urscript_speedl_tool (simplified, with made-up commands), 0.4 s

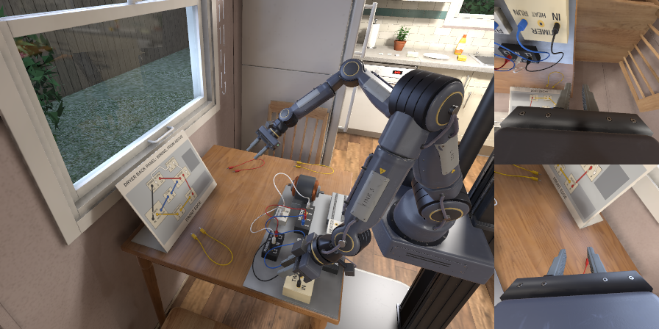R 38 684 1108, -69 68 -25, -63 -39 67, 41. L 112 660 481, -56 80 21, -35 0 -94, 22. Base. Camera 837, 1 56 83, 100 -2 0

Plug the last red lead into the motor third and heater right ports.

right: speedl(in_tool([-0.141, 0.100, 0.093, 0.04, 0.10, 1.02]), a=5)
right: rq_move(161)
left: speedl(in_tool([0.000, 0.000, 0.000, 0.00, 0.00, 0.00]), a=5)
left: rq_move(205)
set_base([0.000, 0.000, 0.000])
